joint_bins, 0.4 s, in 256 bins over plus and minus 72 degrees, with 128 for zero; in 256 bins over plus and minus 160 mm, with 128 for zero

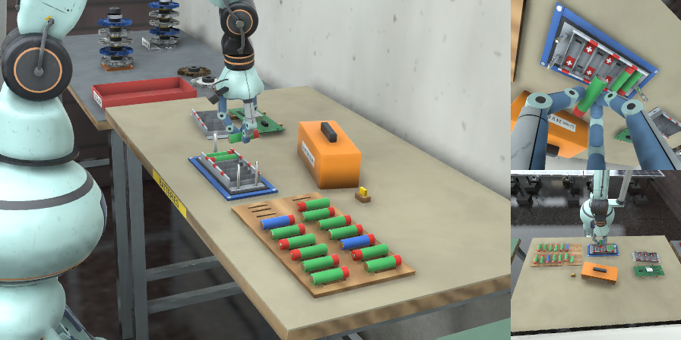R joints 5 13 128 16 29 -109, 378 -5 104, 9 12 -99, 0 99 12, 10, tips 0 -24 146, 5 5 147, -7 5 146. Torso joints 289. Base. Camera -205 -1324 629, 39 83 -39, 91 -42 2

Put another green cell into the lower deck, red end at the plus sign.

120 132 136 142 115 122 1 128 128 128 128 128 128 128 128 128 128 128 128 128
